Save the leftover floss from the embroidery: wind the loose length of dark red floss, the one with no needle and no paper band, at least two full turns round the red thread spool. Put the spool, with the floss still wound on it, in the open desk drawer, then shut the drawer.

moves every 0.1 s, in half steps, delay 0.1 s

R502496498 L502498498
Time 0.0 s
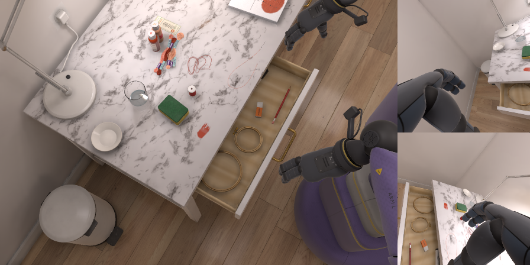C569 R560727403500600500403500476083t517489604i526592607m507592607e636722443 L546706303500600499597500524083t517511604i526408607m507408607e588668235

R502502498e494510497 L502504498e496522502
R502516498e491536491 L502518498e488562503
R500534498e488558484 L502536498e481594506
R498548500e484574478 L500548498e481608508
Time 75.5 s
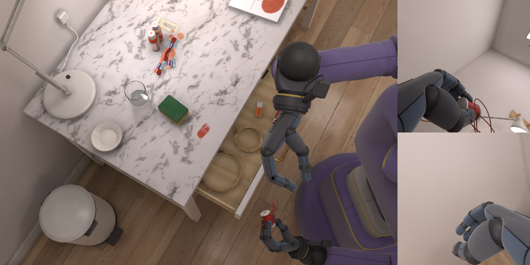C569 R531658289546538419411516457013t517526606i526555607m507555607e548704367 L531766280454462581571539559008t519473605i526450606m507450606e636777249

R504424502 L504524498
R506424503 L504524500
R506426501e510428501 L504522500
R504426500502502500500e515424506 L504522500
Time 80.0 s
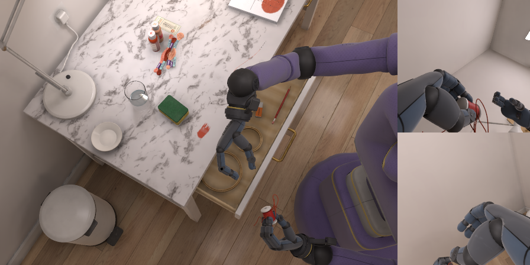C569 R510721308545538419411516458029t517519606i526563607m507563607e563744391 L530748281454462581571539559008t519473605i526450606m507450606e636777244

R513592477
R517590472
R517582472500500500500
R515572476
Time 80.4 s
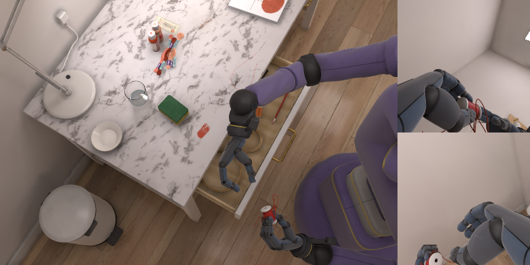C569 R513742303545538419411516458029t517519606i526563607m507563607e569753389 L530748281454462581571539559008t519473605i526450606m507450606e636777244

R513558479
R510544485500500500500
R509532489e508508497
R507524491
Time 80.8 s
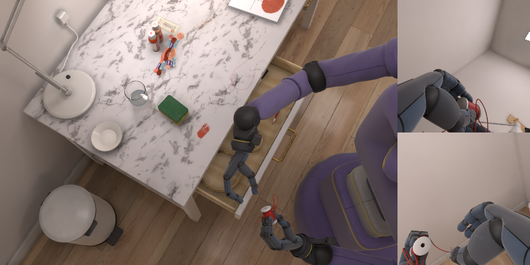C569 R515754299545538419411516458029t517519606i526563607m507563607e573757388 L530748281454462581571539559008t519473605i526450606m507450606e636777244

hold
R504502498
hold
hold
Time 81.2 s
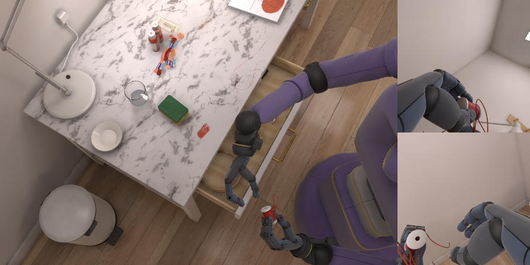C569 R515757298545538419411516458029t517519606i526563607m507563607e573758388 L530748281454462581571539559008t519473605i526450606m507450606e636777244

hold
hold
R502494500
hold
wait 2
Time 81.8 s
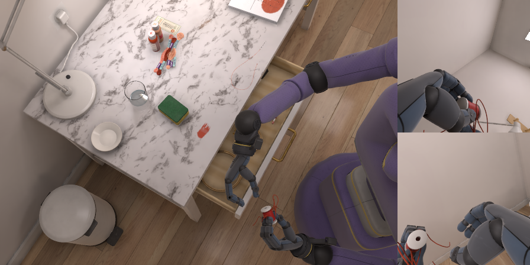C569 R515756298545538419411516458029t517519606i526563607m507563607e573758388 L530748281454462581571539559008t519473605i526450606m507450606e636777244

R505500489491496493500t500505499i500497499m500498499
R511504479483494488500t501518495i500488496m500493498
R513508471480492485500t500507499i500496499m500498500
R514506469480492485500t502518495i500487496m500494499
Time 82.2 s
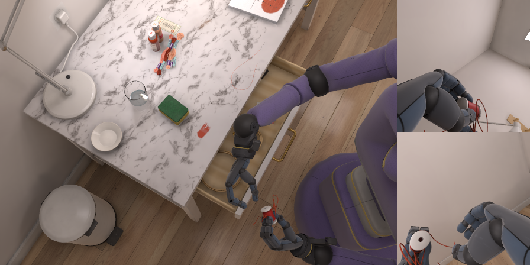C569 R517758294552524418414518452012t517529604i526557605m507557605e574760384 L530748281454462581571539559008t519473605i526450606m507450606e636777244

R516506470482492486500t500498501i500498500m500500501
R518504470487494490500t501510497i500490497m500495499
R519504474493498495500t499488503i500504502m500504502
R517502478
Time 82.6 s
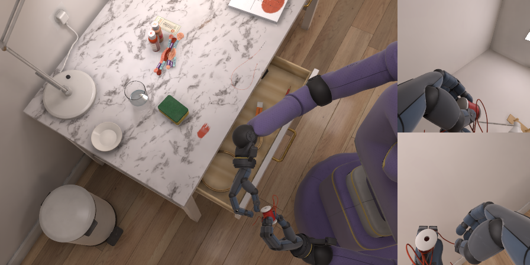C569 R520759288555514418417519447003t518534603i526553605m507553605e576762378 L530748281454462581571539559008t519473605i526450606m507450606e636777244

R514500484
R512498487t499495501
hold
hold
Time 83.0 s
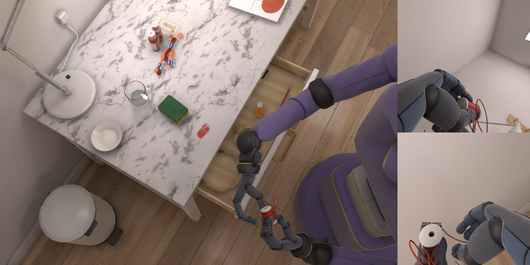C569 R522759286555514418417519448019t517523605i526558607m507558607e577763377 L530748281454462581571539559008t519473605i526450606m507450606e636777244

R502498500
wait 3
Rt500505500i500495500m500495500
hold
Ri500495500m500495500
Rt500504500i500495500m500495500
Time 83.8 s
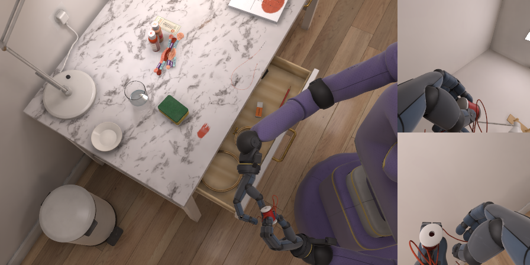C569 R522759286555514418417519448012t517527605i526554607m507554607e577763377 L530748281454462581571539559008t519473605i526450606m507450606e636777244

Rt500504500i500495500m500495500
Rt500504500i500495500m500495500
Rt500504500i500495500m500495500
Rt500504500i500495500m500495500
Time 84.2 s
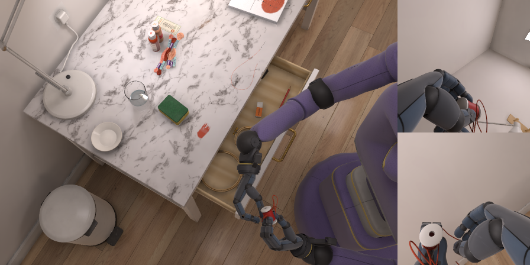C569 R522759286555514418417519448000t517531606i526547607m507547607e577763377 L530748281454462581571539559008t519473605i526450606m507450606e636777244

Rt500504500i500497500m500497500
Rt500504500i500495500m500495500
Rt500505500i500495500m500495500
Rt500506500
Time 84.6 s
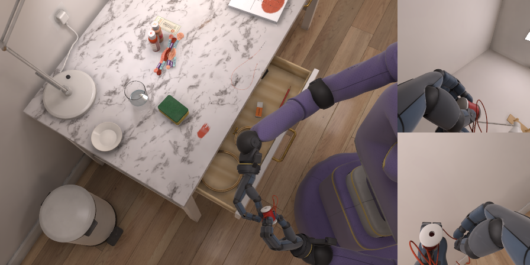C569 R522759286555514418417519448000t517534606i526544607m507544607e577763377 L530748281454462581571539559008t519473605i526450606m507450606e636777244

hold
Rt501511496i500492496m500495497
Rt503527488i500482489m500489494
Rt505540477i500474481m500484490
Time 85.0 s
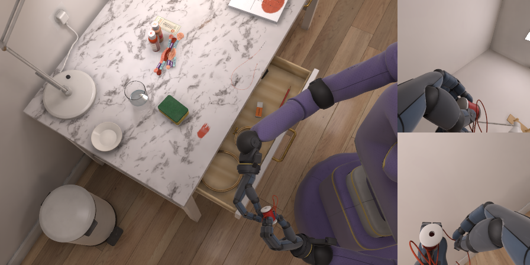C569 R522759286555514418417519448000t517535607i526542608m507542608e577763377 L530748281454462581571539559008t519473605i526450606m507450606e636777244

Rt506542474i500473479m500483490
hold
Rm500484490
hold
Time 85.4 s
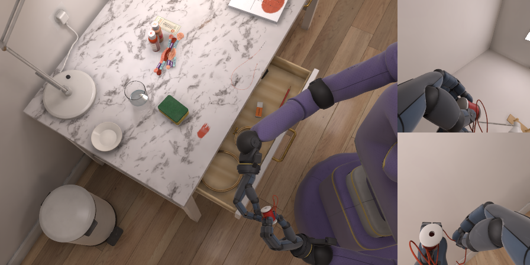C569 R522759286555514418417519448000t517540606i526541607m507541607e577763377 L530748281454462581571539559008t519473605i526450606m507450606e636777244

hold
R510502513498506502500
R519508528496512502500
R526512537496518503500
R531506540498520504500
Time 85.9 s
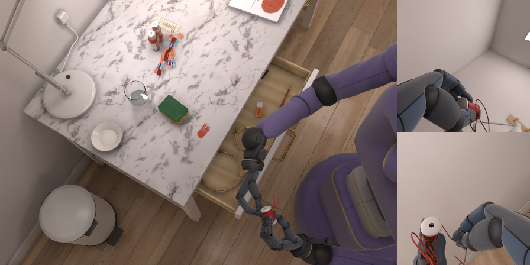C569 R525761291548513413413517454000t517540606i526541607m507541607e583767382 L530748281454462581571539559008t519473605i526450606m507450606e636777244

R547496546501522506500
R557484547505522511500
R563466532510522513500
R563446512514520514500
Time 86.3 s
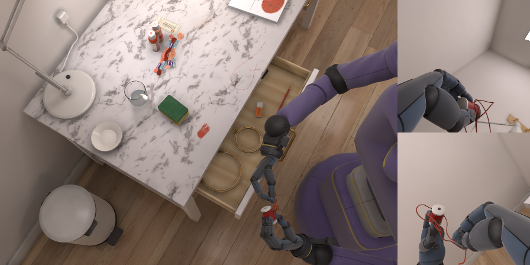C569 R535758299532520407405512470000t517540606i526541607m507541607e596771394 L530748281454462581571540559008t519473605i526450606m507450606e636777244

R557426495520514517500
R544412483526510517500
R521408472533504514500
R501410462533498512500
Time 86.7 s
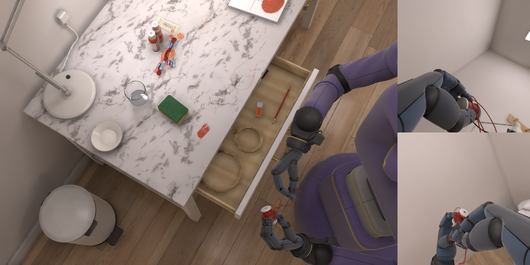C569 R543742296522540411402506479000t517540606i526541607m507541607e591770389 L530748281454462581571539559008t519473605i526450606m507450606e636777244

R478418451533488508500
R460432445530480502500
R440450445525474497500
R428470447519472492500
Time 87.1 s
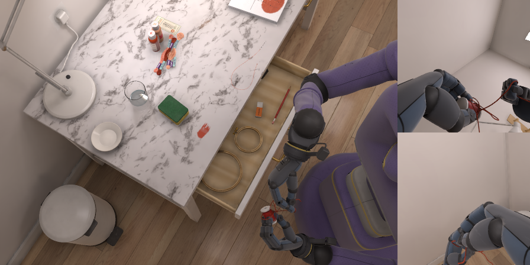C569 R535728285532558425406510468000t517540606i526541607m507541607e567753375 L530748281454462581571539559008t519473605i526450606m507450606e636777244

R425494457512472487500e444426461
R428512465504472484500e459434475
R430530478496476483500e472450485
R435544488490480481500e485470476
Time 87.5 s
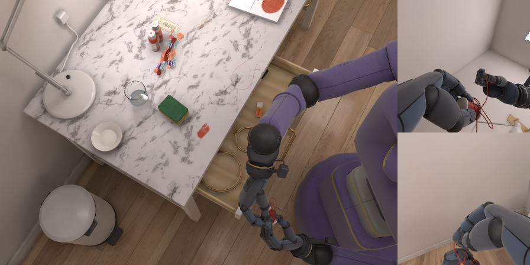C569 R520730277553556436417521449000t516540606i526541607m507541607e558739368 L530748281454462581571539559008t519473605i526450606m507450606e636777244

R442560499484486480500e497492471
R455570509478490479500
R473578521474496479500 L504496500
R494580534470504480500
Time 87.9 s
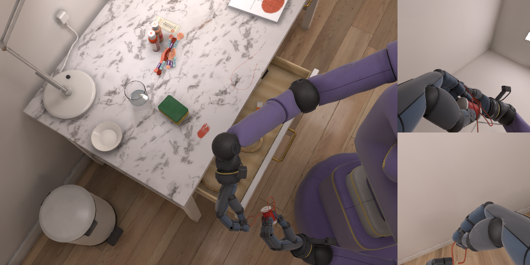C569 R511745279566537434425526439000t516540606i526541607m507541607e559741364 L530748281454462581571539559008t519473605i526450606m507450606e636777244

R515574540470512484500
R535564546473518489500
R551548546477524493500e577588566
R561530546482530498500
